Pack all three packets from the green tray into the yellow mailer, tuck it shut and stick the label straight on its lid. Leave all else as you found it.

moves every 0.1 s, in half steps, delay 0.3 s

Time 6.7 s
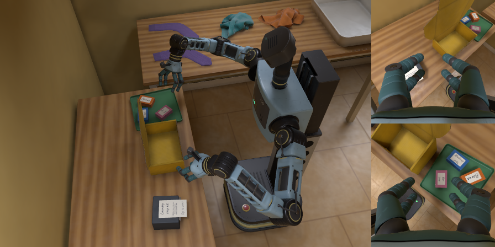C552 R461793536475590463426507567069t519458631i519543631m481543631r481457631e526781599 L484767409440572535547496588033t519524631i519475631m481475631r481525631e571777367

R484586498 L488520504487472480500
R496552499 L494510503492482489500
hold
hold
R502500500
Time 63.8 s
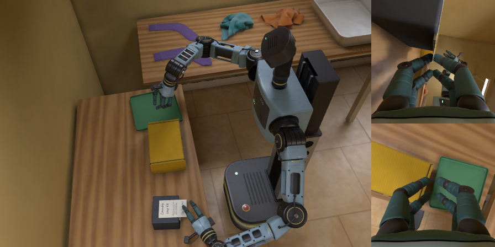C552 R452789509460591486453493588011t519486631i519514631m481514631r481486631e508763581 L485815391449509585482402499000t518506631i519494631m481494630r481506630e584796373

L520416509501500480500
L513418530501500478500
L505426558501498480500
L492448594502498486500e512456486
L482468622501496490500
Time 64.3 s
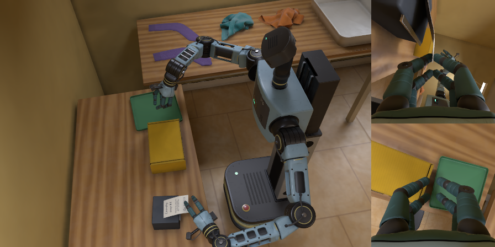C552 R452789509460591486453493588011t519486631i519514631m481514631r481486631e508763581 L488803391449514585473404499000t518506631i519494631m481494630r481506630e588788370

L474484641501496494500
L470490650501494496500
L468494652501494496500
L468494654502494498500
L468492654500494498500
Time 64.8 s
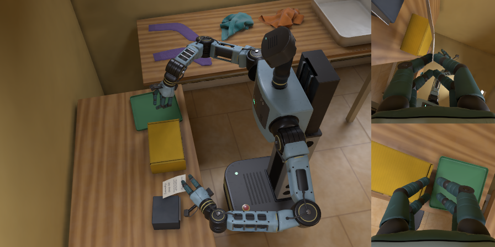C552 R452789509460591486453493588011t519486631i519514631m481514631r481486631e508763581 L484795416449519584463407498000t518506631i519494631m481494630r481506630e589780367

L469492656500494498500
L467492657500494498500
L467492657502494498500
L468492652502494498500
L473492644500494498500
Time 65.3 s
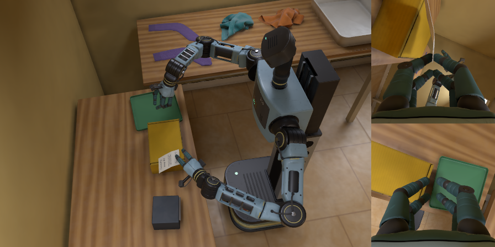C552 R452789509460591486453493588011t519486631i519514631m481514631r481486631e508763581 L478794444446520582460408496000t518506631i519494631m481494630r481506630e580786369

L479492616500496498500
L485492587
L492496552
L498498525
hold
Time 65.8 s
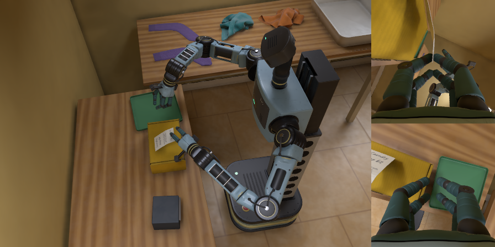C552 R452789509460591486453493588011t519486631i519514631m481514631r481486631e508763581 L472793472444521580458409494000t518506631i519494631m481494630r481506630e560789376

hold
hold
R495506479 L500508502500500498500i500510495
R485514454 L499518504499500496500
R472528417 L497532507501500492500
R462538390500502500500 L497538507501500490500
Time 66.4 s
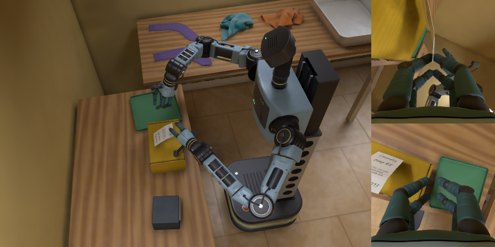C552 R452789509460591486453493588011t519486631i519514631m481514631r481486631e508763581 L471793477444521580458409494000t518506631i519494631m481494630r481506630e555790379

R459544375 L501538504502500486500
R461548372 L505534503502500484500
R473556389 L509528503502500484500
R487562409 L509522503502500486500
R497560438 L507514503501500490500
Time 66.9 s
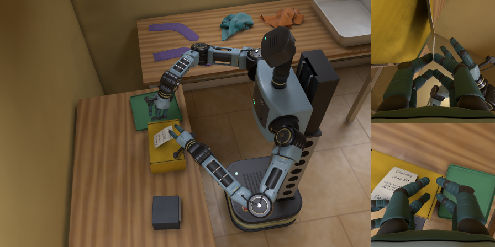C552 R446795493461591487454493589011t519486631i519514631m481514631r481486631e502764566 L470799478445524580453412494000t518506631i519494631m481494630r481506630e555792380

R502552461 L505506503501500494500
R503538481
R505526491498500502500
R504514497
Rr500498501
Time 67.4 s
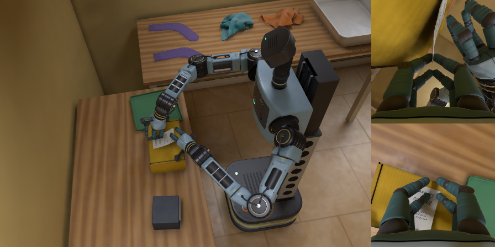C552 R442807475460591487454493589011t519486631i519514631m481514631r481486631e500767549 L471804478447528580445417493000t518506631i519494631m481494630r481506630e555793381

Rr500496502
Rr500495502
hold
Rr500494503
Rr500493503 Lt500497499i500505498m500504498r500496498
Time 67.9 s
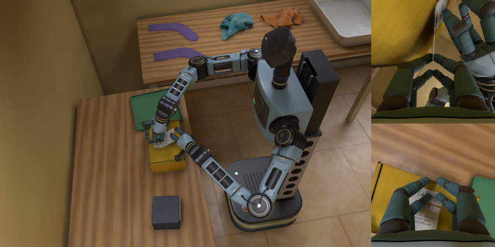C552 R443809474460590486454493589011t519486631i519514631m481514631r481489629e500769549 L471804478448528581445417492000t518506631i519494631m481494630r481506630e555793381

Rr500492503 Lt500501500i500501500m500499500r500499500
Rr500492504 Lt500502500i500498500m500498500r500502500
Rr500491504 Lt500504500i500495500m500496500r500504500
Rr500490504 Lt500509500i500489500m500493500r500508500
Rr500490504 Lt500508500i500489499m500493500r500508500
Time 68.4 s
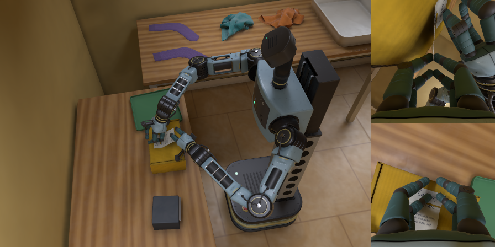C552 R443809474460591486454493589011t519486631i519514631m481514631r481489629e500769549 L471804478448528580445417492000t519507631i519494631m481493631r481506631e555793381

Rr500489504 Li500490499m500494500
Li500493499
Rr500488505 Li500495500
L504498501i500497500
Rr500487505 L506498501i500499500
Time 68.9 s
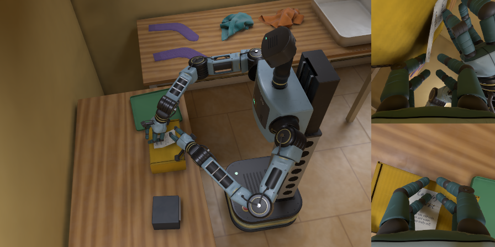C552 R443809474460591486454493589011t519486631i519514631m481514631r481489630e500769549 L471804478447528580445417493016t519516631i519484631m481486631r481514631e555793381

L508500501
Rr500486504 L509500503i500501500
L510498502i500502501
Rr500486504 L510498502i500503501
Rr500485504 L510498502
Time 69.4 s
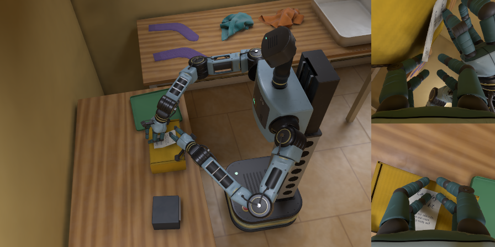C552 R443809474460591486454493589011t519486631i519514631m481514631r481488631e500768549 L471804478447528580445417493020t519516631i519480631m481484631r481516631e555793381

L510498502i500502500
hold
Rr500484504
hold
hold
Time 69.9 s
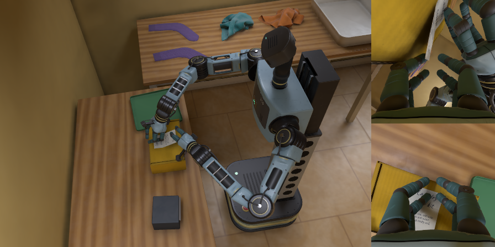C552 R443809474460591486454493589011t519486631i519514631m481514631r481488631e500768549 L472804478447528580445417493017t519516631i519483632m481484631r481516631e556793380

Rr500484504
hold
Rr500484504
L504500501
hold
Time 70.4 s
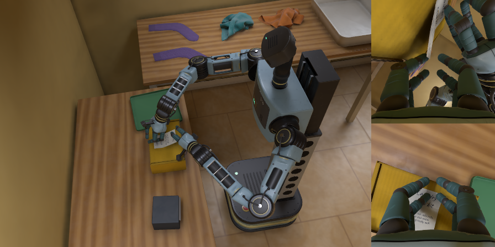C552 R443809474460591486454493589011t519486631i519514631m481514631r481486631e500768549 L473804478448528580445417493016t519516631i519484631m481484631r481516631e556793380

L504500501
hold
L502500500
hold
hold
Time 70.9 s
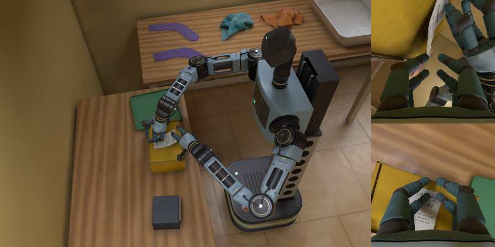C552 R443809474460591486454493589011t519486631i519514631m481514631r481486631e500768549 L474804478447528580445417492016t519516631i519484631m481484631r481516631e556793380

hold
hold
L500500500
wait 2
Rr500484503
L502500500
L510500501
L523500503
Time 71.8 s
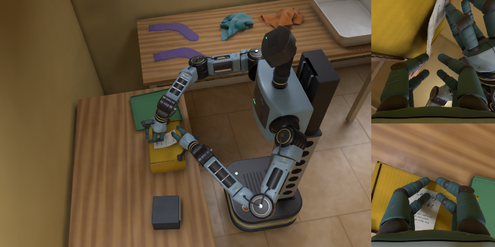C552 R443809474460591486454493589011t519486631i519514631m481514631r481486631e500768549 L474804478448528580445417493016t519516631i519484631m481484631r481516631e556793380

Rr500484504 L545504501498498500500
L561512499496496499500
L570536496494492499500
L565560490492490499500
L543578490494490499500
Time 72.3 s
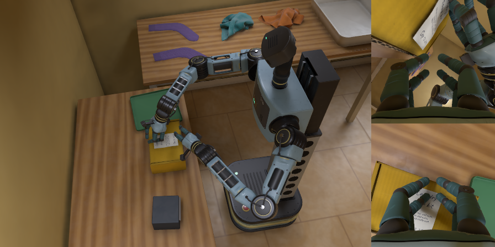C552 R443809474460591486454493589011t519486631i519514631m481514631r481486631e500769549 L479804478447529580445417493016t519516631i519484631m481484631r481516631e560793378

R504508499 L519580493
R524508498 L501562496
R546508499 L493540497
R565508501r500485504 L496520499
R573508501r500486504 L498508500
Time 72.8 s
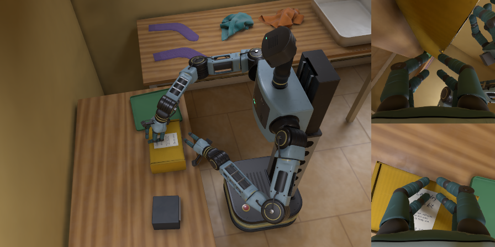C552 R443809474460590486454493589011t519486631i519514631m481514631r481485631e500769549 L487818477442532575445417493016t519516631i519484631m481484631r481516631e569798378

R575508501r500488504
R575510501r500489503
R575510501r500491503
R571506502e504516512
R547492505r500490503
